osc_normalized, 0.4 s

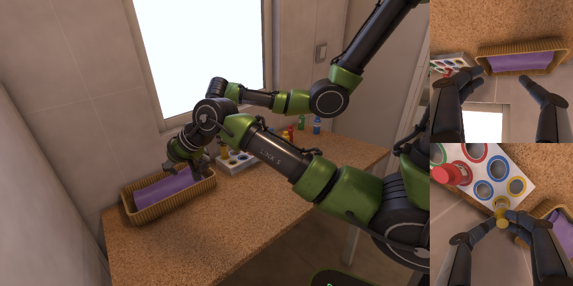R 620 -137 124, 7 6 -100, -33 94 3, 11, tips 0 -15 145, 12 14 146, -12 13 146. L 558 160 192, 44 -38 -82, 65 76 0, 60, tips 0 39 146, 12 -38 147, -12 -38 147. Base. Camera 189 519 517, 52 -72 -45, -84 -53 -13

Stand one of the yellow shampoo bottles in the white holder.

[0.000, 0.004, -0.060, 0.000, 0.000, 0.000, 1.00, 0.000, 0.000, 0.000, 0.000, 0.000, 0.000, 0.000, 0.000, 0.000, 0.000, 0.000, 0.000, 0.000, 0.000, 0.000, 0.05, 0.000, 0.000, 0.000, 0.000, 0.000, 0.000, 0.000, 0.000, 0.000, 0.000, 0.000, 0.000]
